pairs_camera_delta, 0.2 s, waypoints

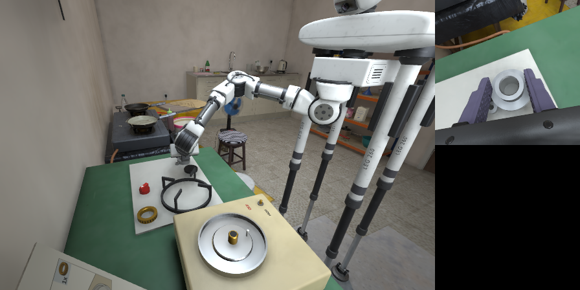R -154 44 876, -21 26 94, 97 -9 24, 44. Base. Camera 471, 3 -90 -44

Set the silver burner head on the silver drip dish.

position x=+0 y=+0 z=+0 grip=-18 | base forward=+0 left=+0 turn_left=+0.0
